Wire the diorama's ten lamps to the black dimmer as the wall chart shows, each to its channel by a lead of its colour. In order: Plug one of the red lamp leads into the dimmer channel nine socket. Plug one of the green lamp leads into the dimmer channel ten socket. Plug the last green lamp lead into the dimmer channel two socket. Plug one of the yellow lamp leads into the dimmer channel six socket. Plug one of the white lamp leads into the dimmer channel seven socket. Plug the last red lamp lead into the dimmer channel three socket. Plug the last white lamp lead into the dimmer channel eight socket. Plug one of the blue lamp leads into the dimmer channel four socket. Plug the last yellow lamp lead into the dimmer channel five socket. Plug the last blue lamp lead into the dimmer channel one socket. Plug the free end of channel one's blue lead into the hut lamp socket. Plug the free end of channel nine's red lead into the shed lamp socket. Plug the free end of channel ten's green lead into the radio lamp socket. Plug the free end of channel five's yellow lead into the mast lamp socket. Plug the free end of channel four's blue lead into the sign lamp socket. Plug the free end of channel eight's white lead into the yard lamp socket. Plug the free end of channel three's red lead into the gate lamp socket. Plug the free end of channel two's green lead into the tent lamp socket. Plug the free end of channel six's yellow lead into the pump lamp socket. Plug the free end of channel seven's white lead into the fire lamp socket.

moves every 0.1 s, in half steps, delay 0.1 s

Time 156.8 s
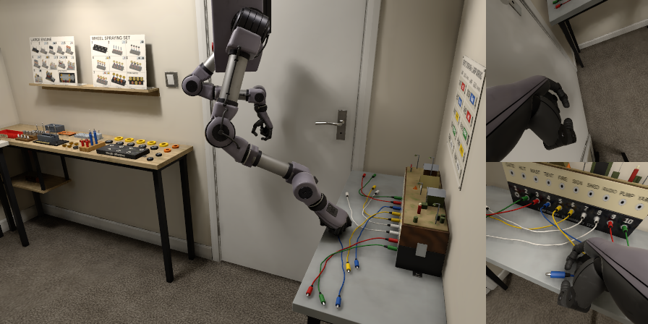C521 R577665513508591540591509460010t516528608i522563609m505543574r489540566l473537559e481578518 L517630671452587502413452499010t515471608i522436610m505456574r489460566l473462559e441560658

Rt500502501i500499501
R498506500t500505500i500496500
R498510500
Ri500495500
hold
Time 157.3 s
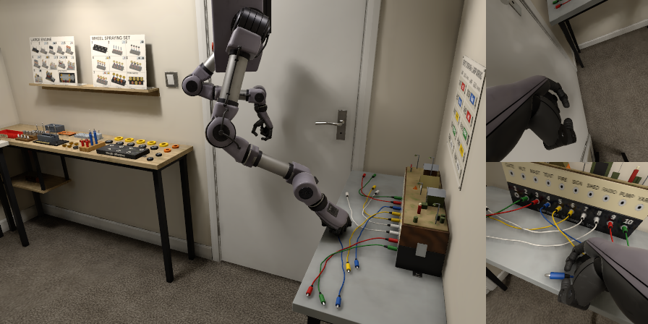C521 R577665513508591540591509460004t516532608i522560609m505543574r489540566l473537559e481578518 L517630671452587502413452499010t515471608i522436610m505456574r489460566l473462559e441560658

Rt499502501i500496501
Ri500496501
Rt499502501i500496501
Rt499503501i500496501
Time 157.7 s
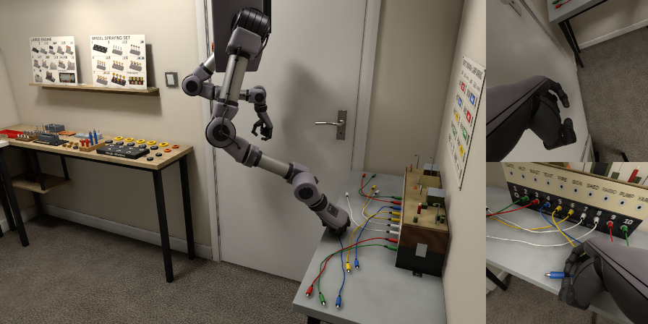C521 R577665513508591540591509460000t517534608i522555609m505543574r489540566l473537559e481578518 L517630671452587502413452499010t515471608i522436610m505456574r489460566l473462559e442560658

Rt499503501i500496501
Rt499500500i500501500
Rt500503499i500498498m500500499r500500499l500500499
Rt500507497i500494496m500500497r500500497l500500498
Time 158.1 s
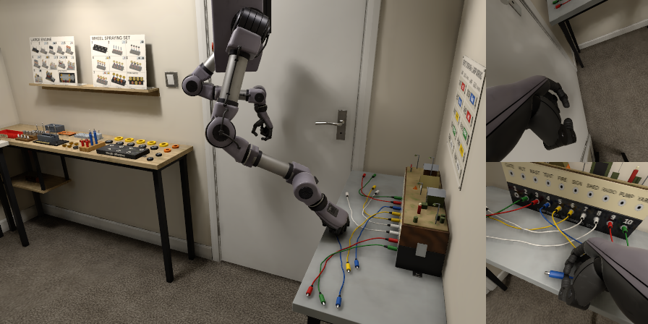C521 R577665513508591540591509460000t517534608i521553609m505543574r489540566l473537559e481578518 L517630671452587502413452499010t515471608i522436610m505456574r489460566l473462559e441560658

R496506502t500508497i499492496l500500497
R500494512500504500500m500500497r500500497
R505480524500512500500t500507498m500500497r500500497l500500498
R519468549502522500500t501506498m500500497r500500497l500500498
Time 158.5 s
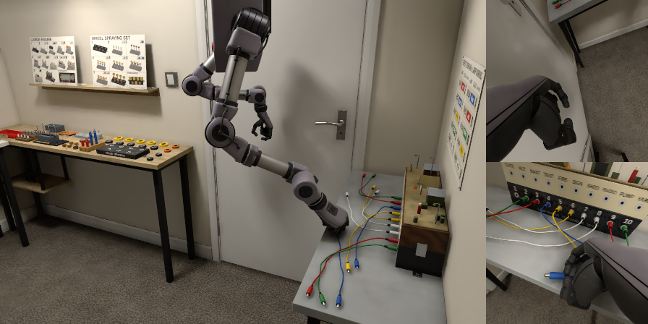C521 R577664515509591539590509458000t515536607i521552608m505543570r489540562l473537556e481579519 L517630671451587502413451499010t515471608i522436610m505456574r489460566l473462559e441560658

R532464571502532500500i499494497m500500497r500500497l500500498
R538464585500538500500t502506498m500500497r500501497l500501498
R539466587500538500500t502508497i500492496m500500497l500501498
R532474569500532500500m500500497r500501498l500501498
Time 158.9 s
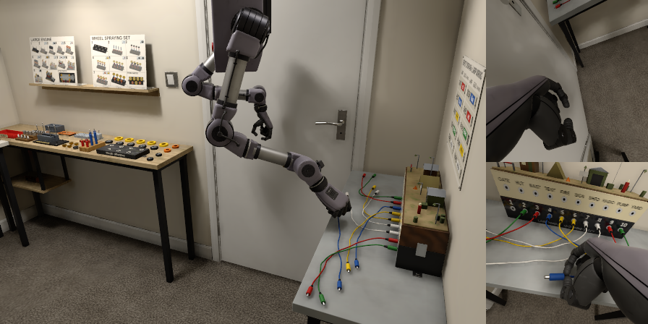C521 R584657530518591537578510438000t515537607i521551609m505543566r488540558l473538554e480582536 L517630671451587502413451499010t515471608i522436610m505456574r489460566l473462559e441560657

R523482547500522500500t502508497i499492495r500501498l500501498
R513490524500512500500i499491495m500501498
Rt502506498i500494497r500501499l500501499
Rt502504499i500496498m500501499r500501500
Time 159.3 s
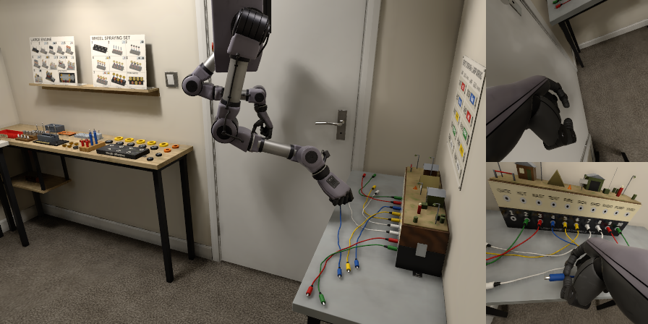C521 R588653538523591534568510427000t515537608i521551609m505544563r488542556l472539551e483583552 L517630671452587502413452499010t515471608i522436610m505456574r489460566l473462559e441560658

Rm500501500
Rm500500501l500500501
Rr500500501
B500500504
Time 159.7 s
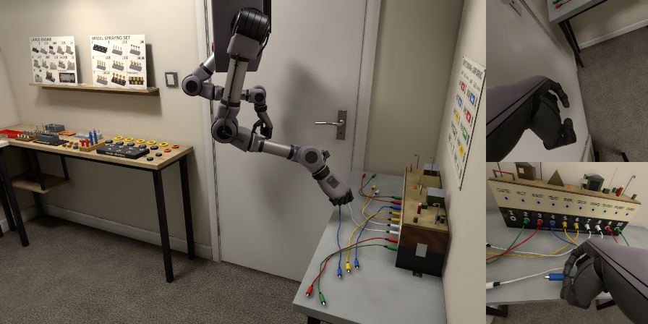C521 R588653538523591534568510427000t515537608i521551610m505545564r488542556l472540551e483583552 L517630671451587502413451499010t515471608i522436610m505456574r489460566l473462559e441560658

B501501515
B502502531
R500500502 B502503547
B502504558
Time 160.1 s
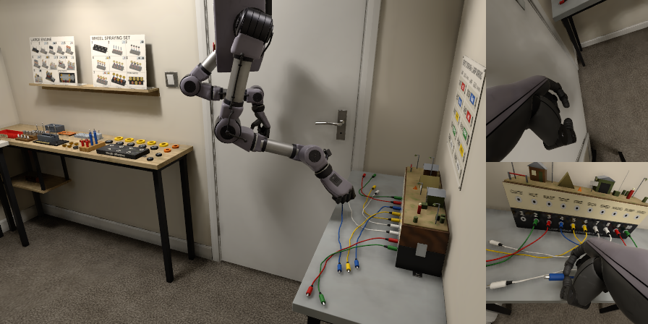C521 R593653545521591535572510432000t515537608i521551610m505545564r488542557l472540552e486583551 L513630673452587499413452494010t515471608i522436610m505456574r489460566l473462559e439560655

B503504567
B503504569
B503505568
B503505563
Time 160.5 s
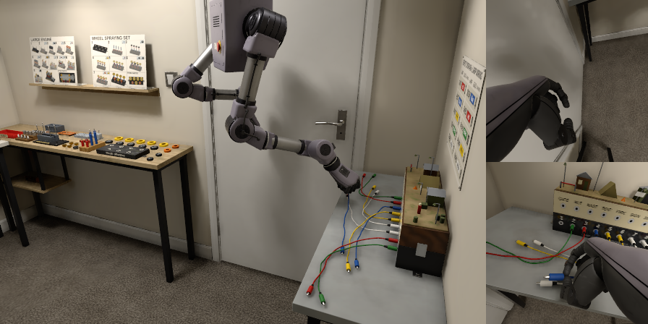C521 R604653570512591539586510449000t515537608i521551610m505545564r488542557l472540552e499583553 L497630677453587488416452475010t515471608i522436610m505456574r489460566l473462559e429560643

B503504555
B502502541
B501501525
B500500510
